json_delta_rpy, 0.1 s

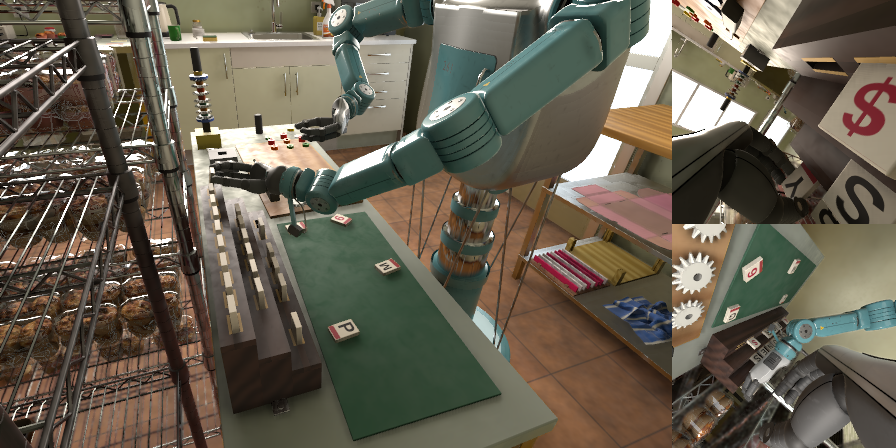R 440 -153 194, 100 2 -8, -3 100 -8, 35, tips 15 21 125, 21 71 125, 4 72 126. L 660 -3 168, 98 -1 20, -1 99 10, 28, tips 15 -23 125, 21 -66 126, 4 -65 126. Base. Camera 678 732 501, -30 -79 -53, -94 33 3

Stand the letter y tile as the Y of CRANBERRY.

{"left": {"position": {"x": -1.3, "y": -0.9, "z": -0.6}, "grip": 0.13}}
